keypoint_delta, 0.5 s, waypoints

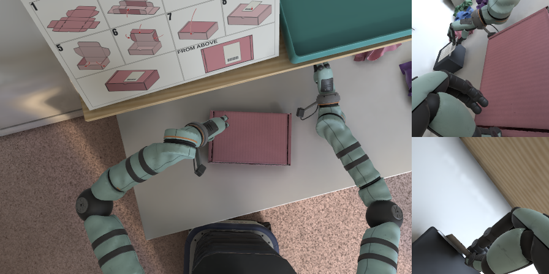R 316 1103 339, -13 44 89, -6 -90 43, 0, tips 13 32 104, 18 41 105, 4 42 105. L 24 1066 116, -1 100 0, -79 -1 -61, 30, tips 13 -18 104, 18 -61 105, 4 -61 105. Base. Camera 1184, 0 100 9, 100 0 0

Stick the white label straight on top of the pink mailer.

R510458434499505498499497502t501512495i499493497m500496498 L500499498497499498504499504t500500500i500499500m500500500 B500500500
